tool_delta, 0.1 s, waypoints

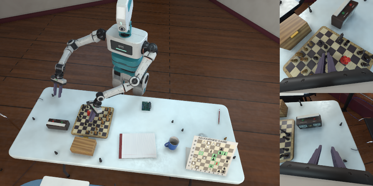R -688 1303 1025, -21 86 -47, -91 0 41, 40. L -374 1388 829, -39 87 -32, -64 0 77, 8. Base. Camera 2173, 3 77 64, 100 -4 0

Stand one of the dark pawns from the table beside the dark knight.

R489569484501500497500 L499501501500500500492 B500500500
